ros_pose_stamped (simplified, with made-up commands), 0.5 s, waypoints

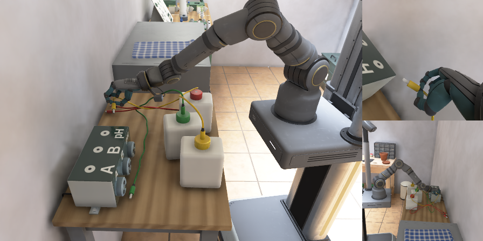R 667 -67 136, 56 -4 -83, 83 2 56, 0, tips 15 30 90, 19 45 91, 6 38 52. Base. Camera 564 714 591, -13 -81 -57, -99 15 1
pose: {position: {x: 0.6670, y: -0.0673, z: 0.1360}, orientation: {x: 0.675, y: 0.678, z: 0.190, w: 0.221}}
gripper: {position: 0.0000}
thumb: {thumb_x: 0.0150, thumb_y: 0.0302, thumb_z: 0.0902}
index: {index_x: 0.0192, index_y: 0.0445, index_z: 0.0913}
middle: {middle_x: 0.0056, middle_y: 0.0380, middle_z: 0.0525}
base: {forward: 0.0000, left: 0.0000, turn_left: 0.000}

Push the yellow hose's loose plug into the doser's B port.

pose: {position: {x: 0.6887, y: -0.0368, z: 0.1654}, orientation: {x: 0.527, y: 0.751, z: 0.204, w: 0.342}}
thumb: {thumb_x: 0.0160, thumb_y: 0.0401, thumb_z: 0.0852}
index: {index_x: 0.0172, index_y: 0.0358, index_z: 0.0863}
middle: {middle_x: 0.0057, middle_y: 0.0380, middle_z: 0.0524}
base: {forward: -0.0001, left: -0.0001, turn_left: 0.000}
